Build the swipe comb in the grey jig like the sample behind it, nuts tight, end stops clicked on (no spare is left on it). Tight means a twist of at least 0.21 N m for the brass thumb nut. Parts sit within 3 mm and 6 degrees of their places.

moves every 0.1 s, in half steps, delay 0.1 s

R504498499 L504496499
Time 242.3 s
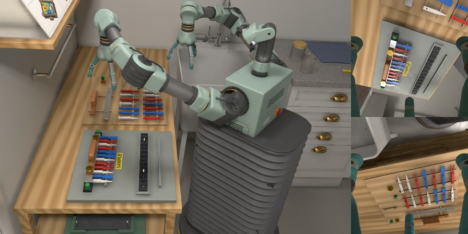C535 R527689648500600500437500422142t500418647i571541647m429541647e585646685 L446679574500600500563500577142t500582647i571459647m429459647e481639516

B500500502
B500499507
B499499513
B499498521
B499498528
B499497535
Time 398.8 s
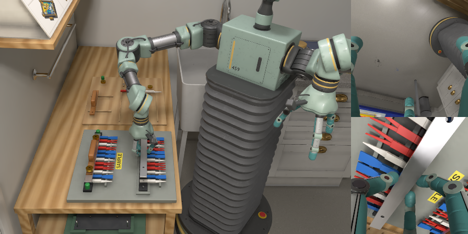C535 R484735526503600503400503494028t500473647i515511645m483511646e465655590 L598639438500600500420500560142t500582647i571459647m429459647e655599476

R500506502
R500506502
hold
hold
hold
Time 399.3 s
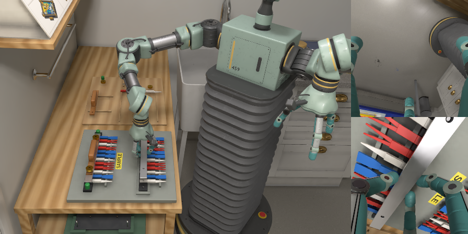C535 R484736526503600503400503494028t500473647i515511645m483511646e465656590 L598639438500600500420500560142t500582647i571459647m429459647e655599476

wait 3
R501496504
hold
hold
R499498504
hold
hold
R500502502
R500508502
R500514502
R501516504
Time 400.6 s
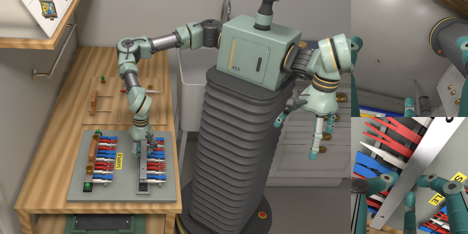C535 R484737527503600503400503494028t500473647i515511645m483511645e465656590 L598639438500600500420500560142t500582647i571459647m429459647e655599476

R501516504
R501514504
hold
R500506502
hold
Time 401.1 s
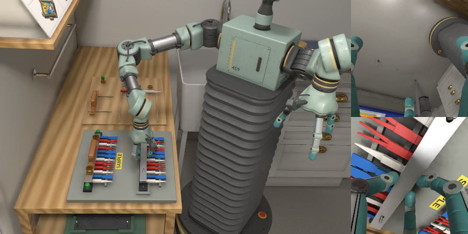C535 R484740527503600503400503494028t500473647i515511645m483511645e466658590 L598639438500600500420500560142t500582647i571459647m429459647e655599476

hold
hold
hold
Rt500503499i498498499m501499499
Rt500500501i499500500m501500500
Rt500499500i501501500m499501500
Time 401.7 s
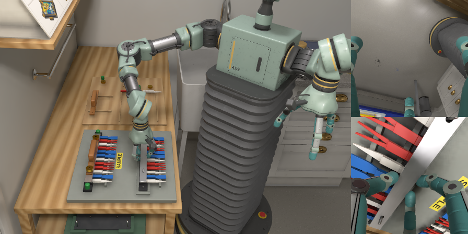C535 R484741527503600503400503494028t500472647i515511645m483511645e466658589 L598639438500600500420500560142t500582647i571459647m429459647e655599476

Rt500498499i503501500m497501500
Rt500497499i504502500m496502500
Rt500496500i508503501m493503501
Rt500499500i508503501m494503501
Rt500501500m495502501
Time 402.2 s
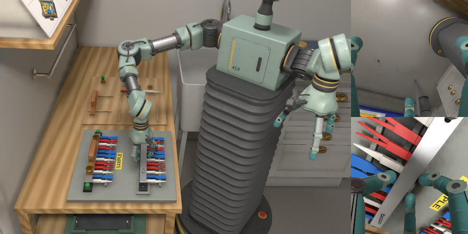C535 R484741527503600503400503494039t500468647i521514646m478514646e466658589 L598639438500600500420500560142t500582647i571459647m429459647e655599476

R501494504i504501500
R501488504m498500500
R501478504
R500466502
R502460502
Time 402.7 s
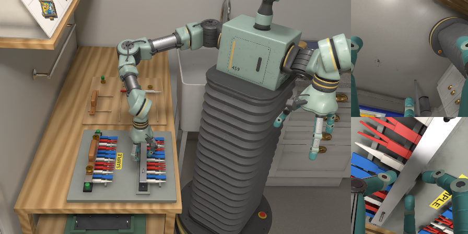C535 R484739527503600503400503494045t500469647i526515646m474515646e465657590 L598639438500600500420500560142t500582647i571459647m429459647e655599476

R502456502
R502462502
R500472502
hold
hold
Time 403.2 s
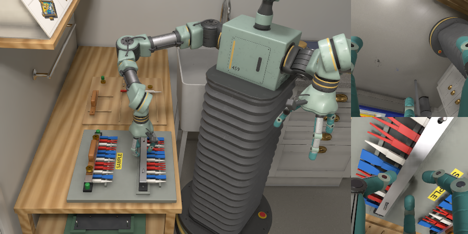C535 R484733527503600503400503494045t500469647i526515646m474515646e465653590 L598639438500600500420500560142t500582647i571459647m429459647e655599476

hold
hold
R491498520500514500500i501500500m499500500
R480498538500530500500
R462496565500552500500
R449496585500570500500
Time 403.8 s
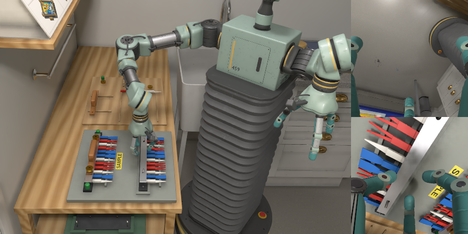C535 R483732528503600503400503499045t500469647i527515646m473515646e464653592 L598639438500600500420500560142t500582647i571459647m429459647e655599476

R439494601500582500500
R433494610500590500500
R432494614500594500500
R430494615500596500500
R430496615500596500500
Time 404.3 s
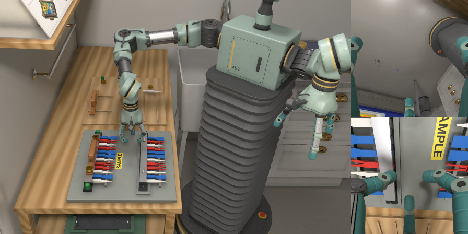C535 R472732546505600501413504549046t500469647i527515646m473515646e460654613 L598638438500600500420500560142t500582647i571459647m429459647e655599476

R430494615500596500500
R432494616502596500500
R432494614502596500500
R432494616502596502500
R432494614500596502500
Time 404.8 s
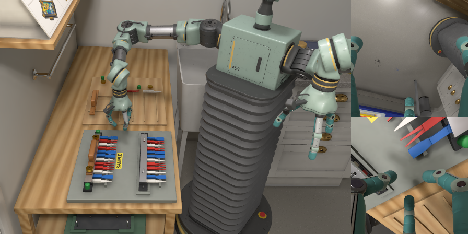C535 R458731567505600498458503591046t500469647i527515646m473515646e461653636 L598638438500600500420500560142t500582647i571459647m429459647e655599476

R432494614502596502500
R433494612502596502500
R433494612504596501500
R433494610502596502500
R433494612502596502500
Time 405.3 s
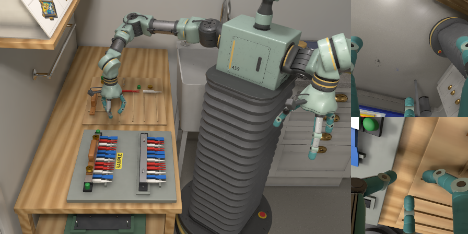C535 R445731589503600497520502598046t500469647i527515646m473515646e466650654 L598638438500600500420500560142t500582647i571459647m429459647e655599476

R433492612502596502500
R433492612504596501500
R433492610504596499500
R433494610504596499500
R434494608502596502500
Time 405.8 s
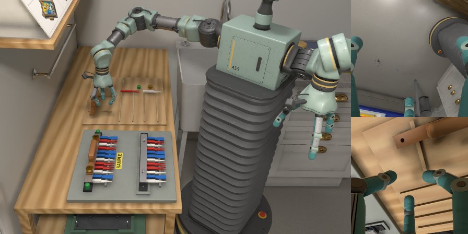C535 R432730610501600498575500567046t500469647i527515646m473515646e471646664 L598638438500600500420500560142t500582647i571459647m429459647e655599476

R438496605502590502500
R445498596504582501500
R458506576502560502500
R470514552502538502500
R484514529
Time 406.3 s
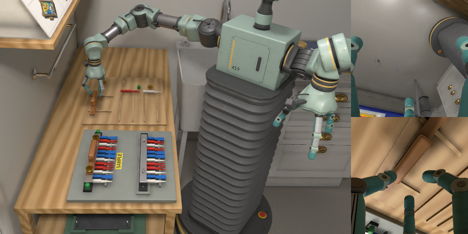C535 R420730629500600500599500515046t500469647i527515646m473515646e473645668 L598638438500600500420500560142t500582647i571459647m429459647e655599476

hold
hold
hold
hold
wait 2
R504498499
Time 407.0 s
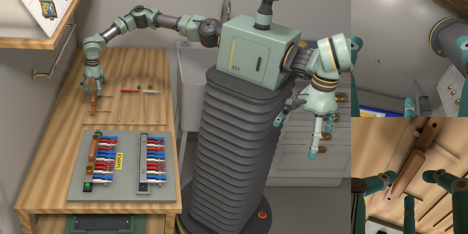C535 R418732633500600500600500508046t500469647i527515646m473515646e473645667 L598638438500600500420500560142t500582647i571459647m429459647e655599476

hold
hold
R504496499
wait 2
R504510499
R504524497
R504534499
R504534499
R502528500
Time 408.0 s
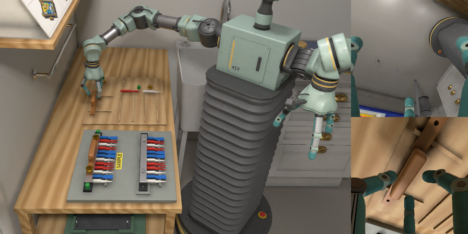C535 R418735632500600500600500508046t500469647i527515646m473515646e472646666 L598638438500600500420500560142t500582647i571459647m429459647e655599476

R504524499
R502516500
R502510502
R502504502
hold
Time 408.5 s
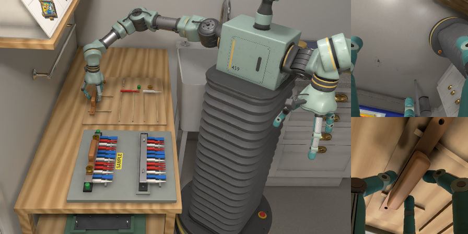C535 R418740632500600500600500508046t500469647i527515646m473515646e471648665 L598638438500600500420500560142t500582647i571459647m429459647e655599476

hold
hold
Rt500505500i496498500m504498500
hold
Rt500505500m504498500
Rt500505500i496498500m504498500
